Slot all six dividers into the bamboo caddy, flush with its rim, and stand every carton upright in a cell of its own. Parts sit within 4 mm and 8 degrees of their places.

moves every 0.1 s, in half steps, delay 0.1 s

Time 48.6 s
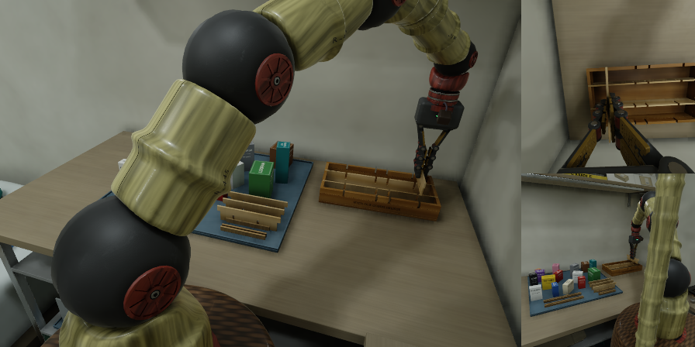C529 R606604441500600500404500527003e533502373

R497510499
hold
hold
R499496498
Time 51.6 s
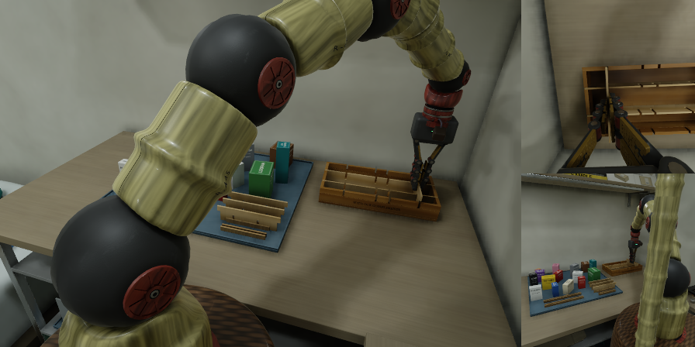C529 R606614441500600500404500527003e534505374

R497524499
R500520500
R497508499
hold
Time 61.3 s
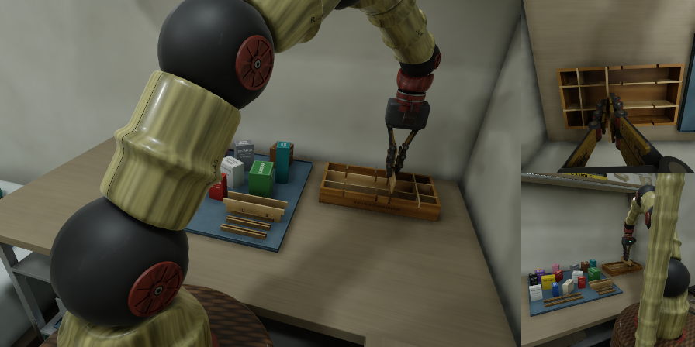C529 R589606446500600500404500527003e524495374

hold
R497496497
R495496497
hold
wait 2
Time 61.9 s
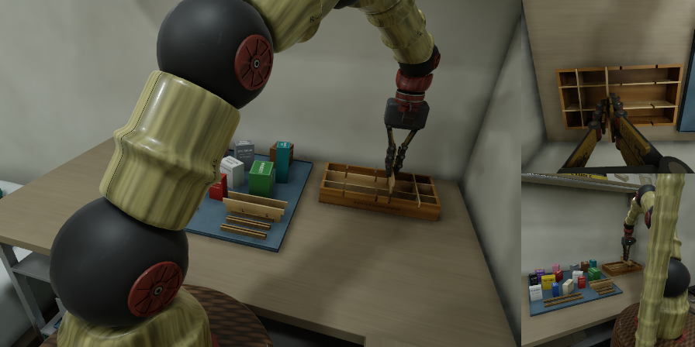C529 R589606446500600500404500527003e523495374

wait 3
R497500497504500499500
R497506497508498497500
R497514497508498497500
R499518498506500498500
R497520499
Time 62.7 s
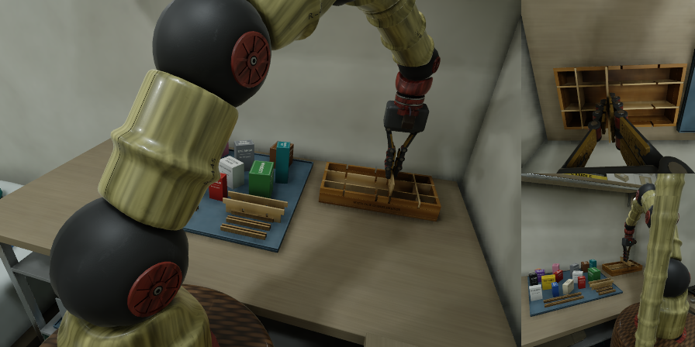C529 R589609446501600504404500526003e523495373

R498516501502500499500
R496508495
R496500493
R496496495496500501500
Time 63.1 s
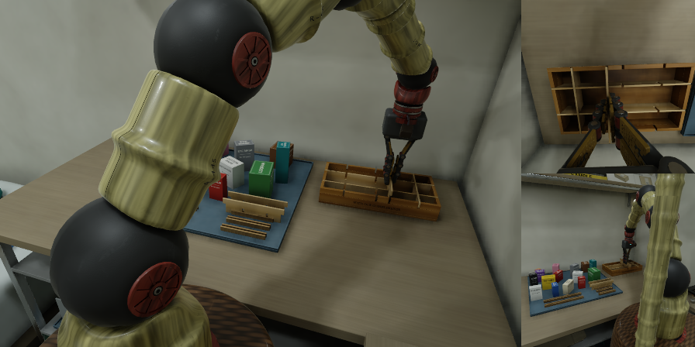C529 R589613446501600506404500526003e524495373

R497498499489500504500
R500504500
R501506502
R497510499
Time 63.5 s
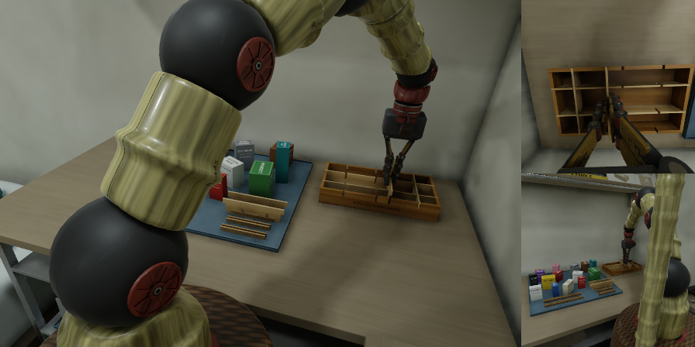C529 R589614446500600500404499526003e525498375

R497516499
R498522501
R498520501
R497512499
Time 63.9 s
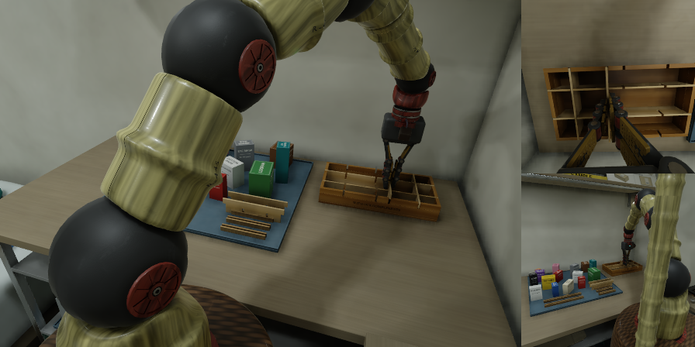C529 R589618446500600501404500527003e526500376

hold
R497496499
hold
R497496499500500500510
R497496499500500500507
hold
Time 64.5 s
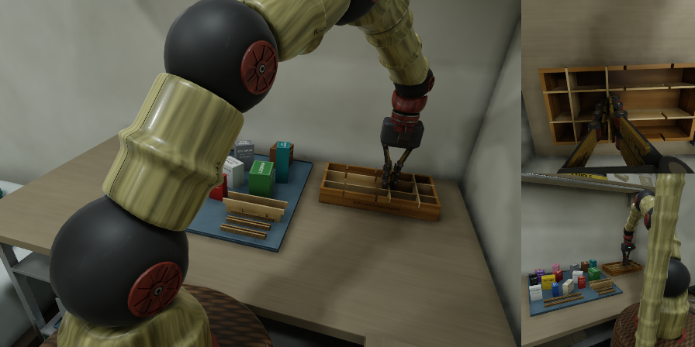C529 R589619446500600501404500527004e526500377

hold
hold
hold
hold
hold
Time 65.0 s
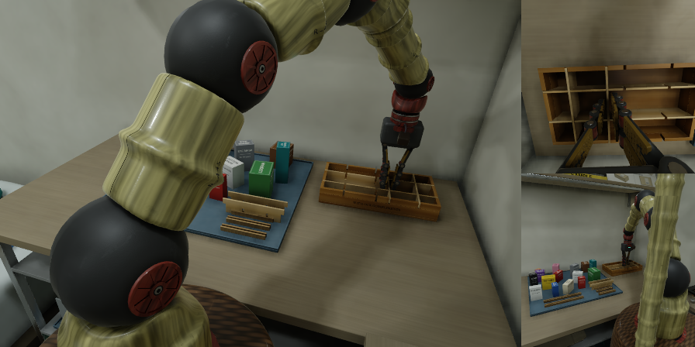C529 R589619446500600501404500527013e526501377

R499476498
R499456498
R497448499
R492458494500498500500
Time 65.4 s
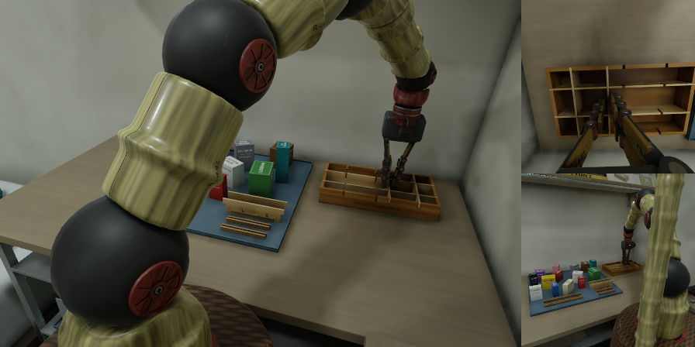C529 R589612446500600501404500527013e525498375

R472476491500486500500
R444490483500474500500
R409496474500458500500
R385492465500444500500
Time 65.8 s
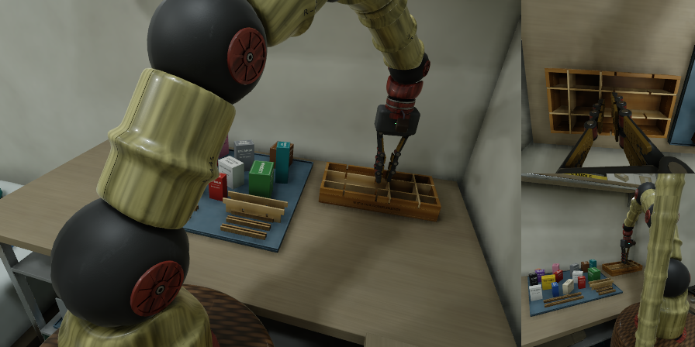C529 R578610443500600501400500509013e518490372

R373494461500438500500
R371496461500438500500
R371498461498438501500
R371496461498438501500
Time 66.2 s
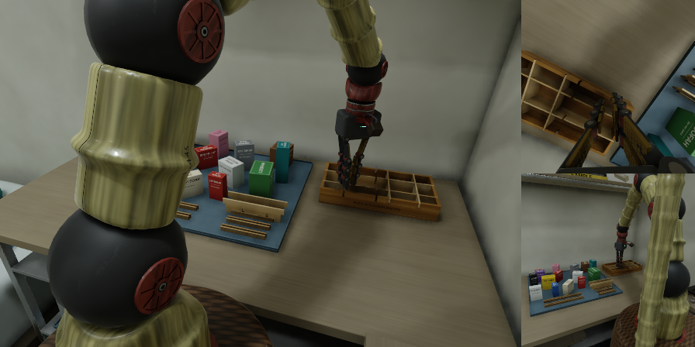C529 R551610435501600501406501465013e503479364

R373496461499438503500
R373496461499438503500
R371496461499438503500
R371496463501438502500
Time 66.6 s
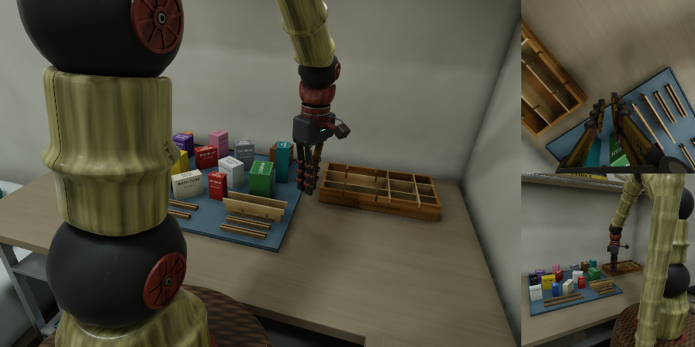C529 R521609426501600501436501423013e489471356

R378496463501440502500
R387498466499444503500
R416498476499458503500
R444498485499472503500
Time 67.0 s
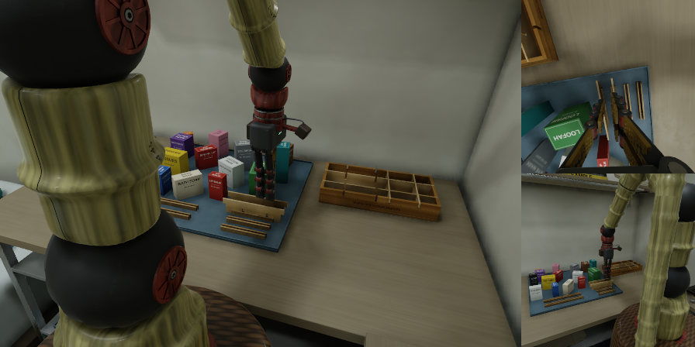C529 R500610420501600501466501406013e478467349

R474496492
R492498496499496503500
hold
hold
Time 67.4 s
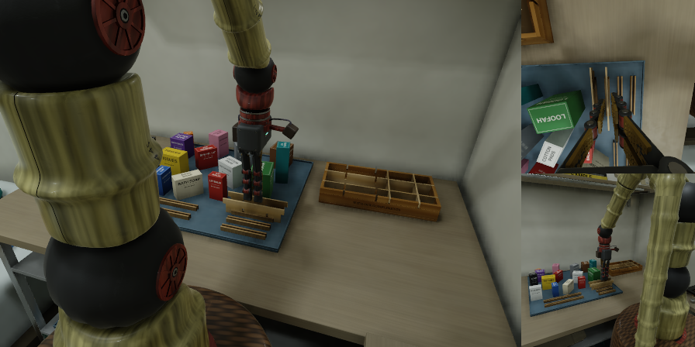C529 R498610420500600500470500405013e477467349

R499496498
hold
hold
hold
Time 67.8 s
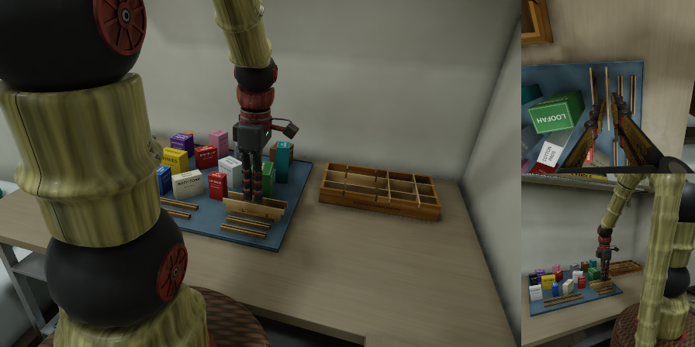C529 R498609420500600500470500405013e477467348

R504498499
hold
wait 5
R501506497
R499516498
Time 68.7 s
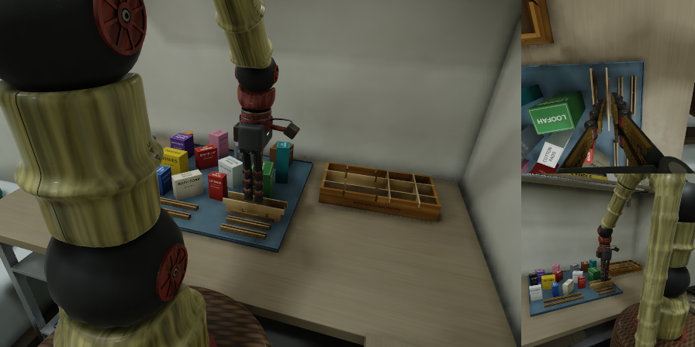C529 R499610420500600500470500405013e477467349

R499528498
R500534500
R500530500
R499520498
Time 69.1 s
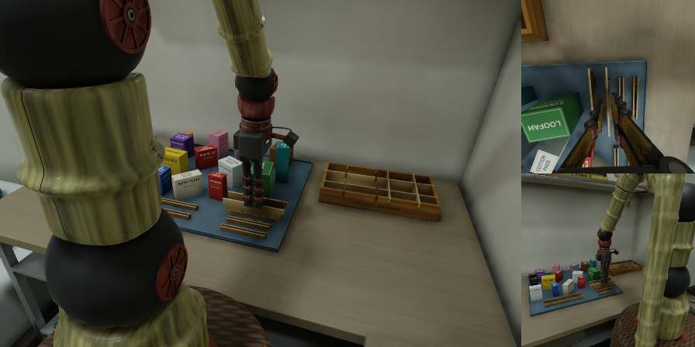C529 R498617420500600500470500405013e479470353

R499510498
hold
R501498497
R501496497502500499487
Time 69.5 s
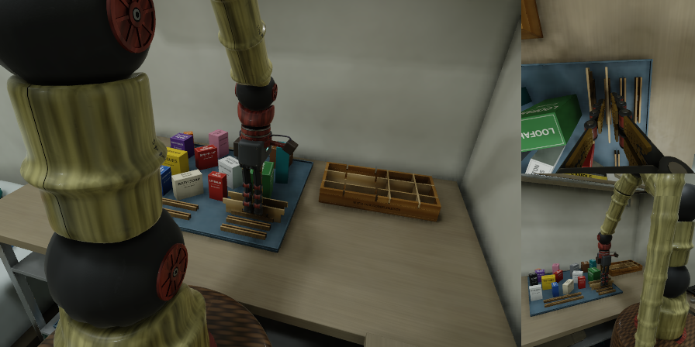C529 R498619420500600500470500405013e479470354

hold
hold
hold
hold
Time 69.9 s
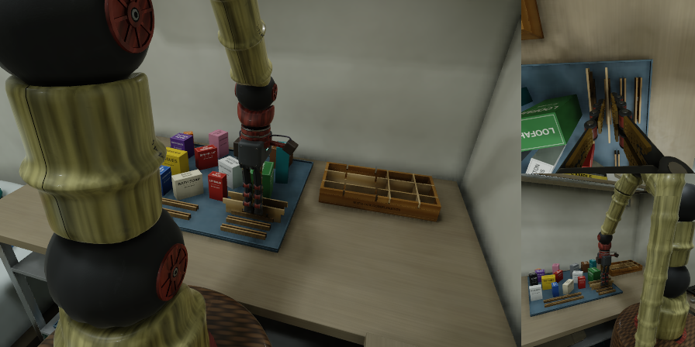C529 R498619420500600501470501405009e479470354

hold
hold
hold
hold
